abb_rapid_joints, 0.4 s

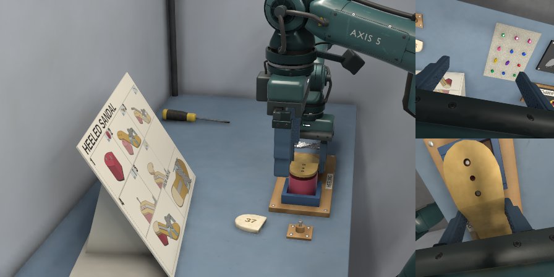R joints 91 22 -99 112 -92 81 4, 360 -25 62, 0 1 -100, 100 -5 0, 59. L joints 2 113 16 100 117 -103 16, 349 449 307, 0 0 -100, 0 100 0, 110. Torso joints 379. Base. Camera 252 1291 683, 23 -89 -39, -97 -24 -2
T_ROB_R: MoveAbsJ [91.0,21.6,-99.2,112.5,-92.3,80.7,3.7], vmax, fine, tool0;
T_ROB_R: g_MoveTo 58.6;
T_ROB_L: MoveAbsJ [2.3,113.1,16.0,100.1,116.6,-102.6,15.9], vmax, fine, tool0;
T_ROB_L: g_MoveTo 110.0;
Set_torso [378.5];
Set_base [0.0,0.0,0.0];

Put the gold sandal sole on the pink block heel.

T_ROB_R: MoveAbsJ [90.3,21.4,-99.9,112.2,-93.3,80.2,3.8], vmax, fine, tool0;
T_ROB_R: g_MoveTo 48.7;
T_ROB_L: MoveAbsJ [2.3,113.1,16.0,100.1,116.7,-102.6,15.9], vmax, fine, tool0;
Set_base [-0.2,-0.1,0.0];
